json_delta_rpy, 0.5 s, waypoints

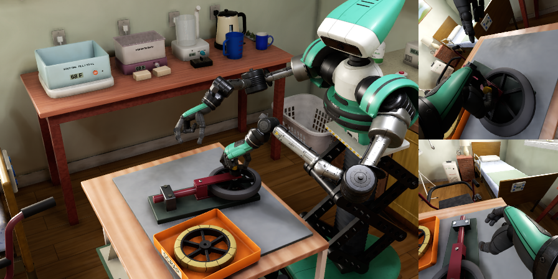R 650 -68 199, 25 52 -82, 91 -42 0, 50, tips 15 14 125, 24 79 125, 6 79 126, -10 40 66, -22 39 59. L 525 42 114, 3 -1 -100, -90 44 -3, 5, tips 18 -33 105, 18 -61 106, 6 -45 62, -10 -43 56, -22 -42 51. Base. Camera 1033 1344 1053, -26 -82 -50, -95 32 -2

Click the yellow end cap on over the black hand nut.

{"right": {"position": {"x": 4.0, "y": -0.9, "z": -2.6}, "rotation": {"roll": -0.4, "pitch": 0.3, "yaw": 0.6}, "grip": 0.53, "thumb": {"thumb_x": 0.2, "thumb_y": 0.0, "thumb_z": 0.0}, "index": {"index_x": -0.1, "index_y": 0.7, "index_z": 0.1}, "middle": {"middle_x": 0.5, "middle_y": 0.7, "middle_z": -0.5}, "ring": {"ring_x": -0.1, "ring_y": 0.0, "ring_z": -0.6}, "little": {"little_x": 0.4, "little_y": 0.3, "little_z": -0.8}}, "left": {"rotation": {"roll": 0.7, "pitch": 1.2, "yaw": 0.0}, "grip": 0.00, "thumb": {"thumb_x": 2.4, "thumb_y": -21.4, "thumb_z": -11.4}, "index": {"index_x": 4.8, "index_y": 21.5, "index_z": -12.6}, "middle": {"middle_x": 0.0, "middle_y": 0.8, "middle_z": 0.5}, "ring": {"ring_x": -0.3, "ring_y": -0.5, "ring_z": -0.2}, "little": {"little_x": 0.4, "little_y": 0.8, "little_z": 0.7}}, "base": {"forward": 0.0, "left": -0.2, "turn_left": 0.0}}
